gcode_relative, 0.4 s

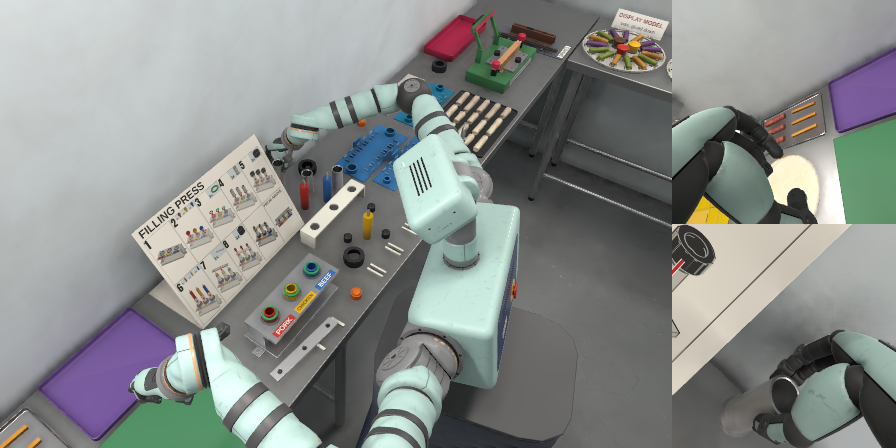R 638 -346 117, 0 0 -100, 97 -25 0, 27, tips 13 20 104, 20 59 105, 5 59 105. L 452 439 335, 0 0 -100, -97 -26 0, 21, tips 14 -16 90, 14 -62 92, 5 -37 63. Base. Camera 59 691 1181, 24 -62 -75, -93 -36 0

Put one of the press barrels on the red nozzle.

T1 G91 G1 X-36.1 Y28.9 Z68.2 A0.0 B0.0 C0.0 S12.1
T2 G91 G1 X0.0 Y0.0 Z0.0 A0.0 B0.0 C0.0 S20.6
